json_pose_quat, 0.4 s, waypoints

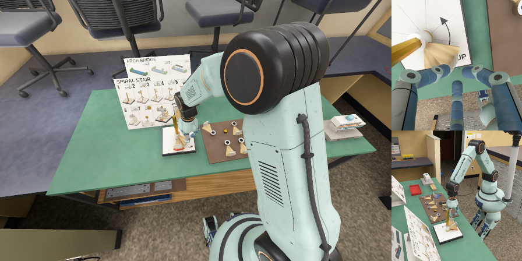R 442 185 122, 1 2 -100, -68 -73 -2, 20, tips 0 -20 146, 13 10 145, -15 10 145. Base. Camera 44 201 726, 58 -8 -81, -13 -99 0
{"arm": {"position": [0.442, 0.185, 0.122], "rotation": [0.010, -0.930, 0.368, -0.004], "gripper": 0.020, "thumb": [0.000, -0.020, 0.146], "index": [0.013, 0.010, 0.145], "middle": [-0.015, 0.010, 0.145]}, "base": [0.000, 0.000, 0.000]}

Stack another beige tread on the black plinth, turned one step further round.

{"arm": {"position": [0.417, 0.096, 0.160], "rotation": [0.007, -0.905, 0.426, -0.003], "gripper": 0.035, "thumb": [0.000, -0.026, 0.147], "index": [0.021, 0.013, 0.146], "middle": [-0.022, 0.013, 0.147]}}
